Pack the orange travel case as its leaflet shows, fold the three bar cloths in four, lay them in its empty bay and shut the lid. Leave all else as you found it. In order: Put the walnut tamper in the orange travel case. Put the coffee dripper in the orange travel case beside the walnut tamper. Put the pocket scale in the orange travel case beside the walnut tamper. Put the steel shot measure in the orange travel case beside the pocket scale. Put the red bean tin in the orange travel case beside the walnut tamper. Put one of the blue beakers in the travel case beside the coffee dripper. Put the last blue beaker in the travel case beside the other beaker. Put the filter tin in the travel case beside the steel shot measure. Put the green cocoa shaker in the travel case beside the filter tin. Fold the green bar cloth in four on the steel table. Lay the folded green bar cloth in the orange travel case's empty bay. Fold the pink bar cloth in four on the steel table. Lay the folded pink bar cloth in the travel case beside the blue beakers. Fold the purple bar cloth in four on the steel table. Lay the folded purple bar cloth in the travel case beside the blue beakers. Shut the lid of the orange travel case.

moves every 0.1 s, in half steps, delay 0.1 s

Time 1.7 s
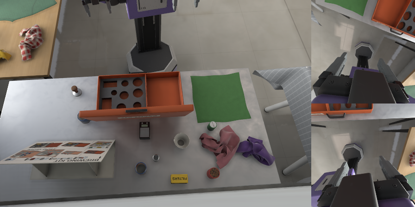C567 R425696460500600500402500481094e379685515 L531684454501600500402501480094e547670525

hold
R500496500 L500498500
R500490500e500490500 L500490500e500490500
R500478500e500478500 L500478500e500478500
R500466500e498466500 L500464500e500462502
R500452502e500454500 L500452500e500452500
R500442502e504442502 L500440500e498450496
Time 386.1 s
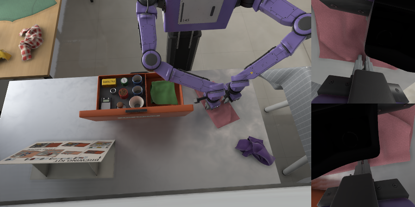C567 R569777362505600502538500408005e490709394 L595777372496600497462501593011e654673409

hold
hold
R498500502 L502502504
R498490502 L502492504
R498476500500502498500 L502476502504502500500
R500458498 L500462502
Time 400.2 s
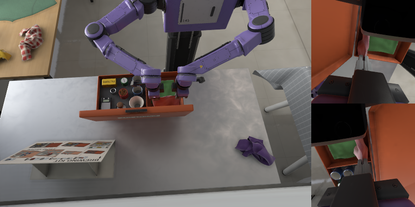C567 R494740360508600500505500400004e429688417 L523741362492600500496500600005e600661396

hold
hold
R500498502 L500500502
hold
hold
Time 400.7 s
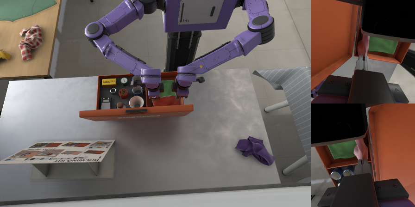C567 R494740360508600500505500400004e428687417 L522741362492600500496500600005e600661396

L502498502
hold
hold
L500500500
hold
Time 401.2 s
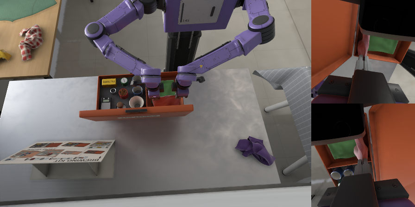C567 R494740360508600500505500400004e428687417 L523740362492600500496500600005e600661396

hold
R500496506 L500496504
R499494512 L499494510
R498492522 L499492518e508494501
R498494530 L500492526e510496499
R497496538 L499496536e510490501
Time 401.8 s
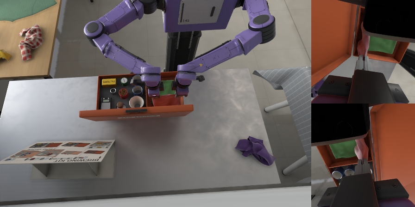C567 R494739363508600500505500400004e427687419 L522740364492600500496500600005e600660396

R499500544 L499500542e508486503
R498508550 L496506548e506488502
R498514552 L498514550
R498522552 L498522552
R498526548 L498528550
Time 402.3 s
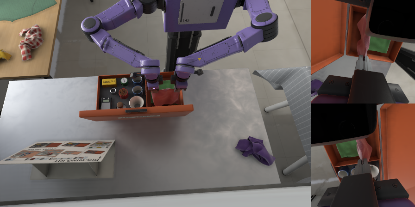C567 R493741373508600500505500400004e423686425 L522741374492600499496500600005e602658397

R498532546 L498532548
R499536544 L499536544
R499538542498500500500 L499538540
R499540540 L499540540498500500500
R499542538496500500500 L499540538496500500500
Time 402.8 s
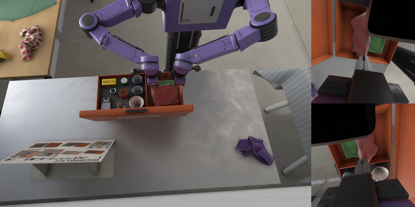C567 R493748382508600499505499400004e420686431 L521749383492600500496500600005e600658397

R499542536496500500500 L497540538494500502500e488510499
R499542536494500500500 L497542538494502502500e486512499
R497542536494500500500 L499544536
R499544536494500500500 L499544534494500500500
R499544534494500500500 L499544534494500500500
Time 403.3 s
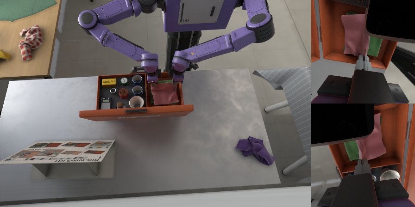C567 R492757389508600496505495400004e418687436 L521757390492600496496504600005e597660397

R499544534494500500500 L497544536492500499500
R497544534494502500500 L497542534
R498540530494502500500 L500540532494500500500
R500534526 L500534526
R500526520496500500500 L500526520496500500500
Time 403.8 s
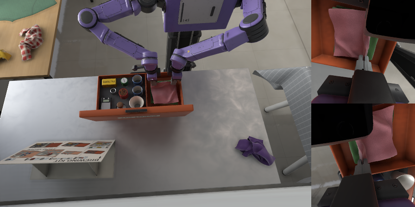C567 R492766396508599492504491400004e417687440 L520766396493599491496508600005e591660398

R501520516 L499520514
R499512508 L499512508
hold
hold
hold
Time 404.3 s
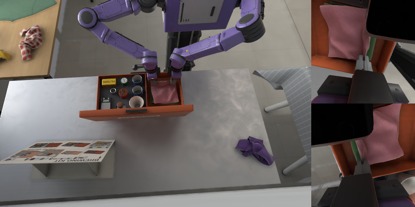C567 R492768397508599491504490401004e417688440 L520769398493599490496509599005e589661398

hold
R500500502500500500518 L500500502500500500517
R500500504502500500500 L500500504502500500500
R502500506506500500500 L500500506506500500500e508512495
R501500508510500501500 L499500508510500501500e517516491
R501498510512500501500 L501498510512500501500
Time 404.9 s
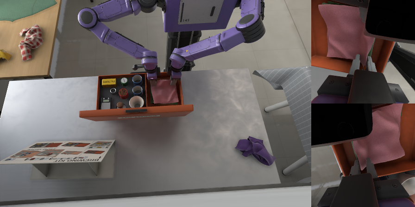C567 R492769398508599493504493400022e417688440 L520769399492599493496507600022e590662398

R499498512514500499500 L501498512514500501500
R499494512514500499500 L501496512514500501500
R499492510514500501500e502510496 L499492510514500501500
R499486508514500501500e502508494 L499488508514500499500
R502484506512500501500 L502482504512500499500
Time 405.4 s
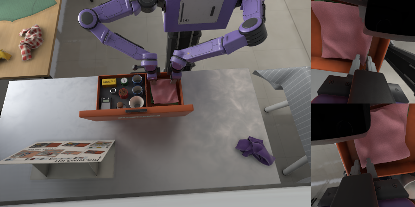C567 R492767400508600503504503400022e418689439 L520767401492600503495497600022e594665396

R500478502510500501500 L502478502510500501500
R502474500508500501500 L500472500508500501500
R500470498508500501500 L500470498508500501500
R500468498 L500468496
R500468494506500500500 L500468494504500500500
